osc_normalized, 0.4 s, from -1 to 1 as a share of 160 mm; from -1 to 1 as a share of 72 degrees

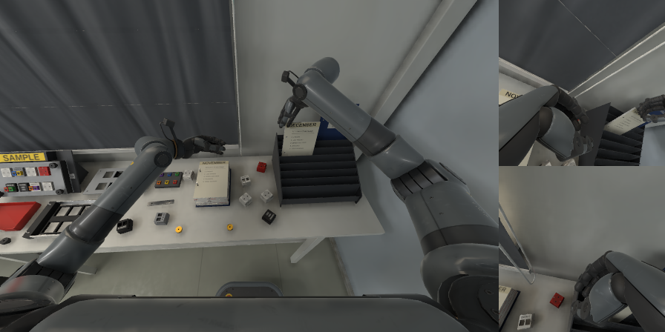R 668 -128 331, -20 38 -90, 94 -18 -29, 15, tips 17 31 123, 25 63 124, 6 63 125, -14 63 121. L 565 101 301, -1 -97 -26, -89 -11 44, 19, tips 17 -29 124, 25 -65 125, 6 -64 125, -14 -64 121. Base. Head 0 50. Camera 127 0 722, 64 0 -77, 0 -100 0

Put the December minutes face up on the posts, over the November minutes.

[0.095, -0.266, 0.076, -0.108, -0.178, 0.080, 0.68, 0.000, 0.000, 0.000, 0.000, 0.000, 0.000, 0.000, 0.000, 0.000, 0.000, 0.000, 0.000, -0.001, -0.002, 0.002, 0.000, 0.000, 0.000, 0.60, 0.000, 0.000, 0.000, 0.000, 0.000, 0.000, 0.000, 0.000, 0.000, 0.000, 0.000, 0.000, 0.000, 0.000, 0.000, 0.000, 0.000]
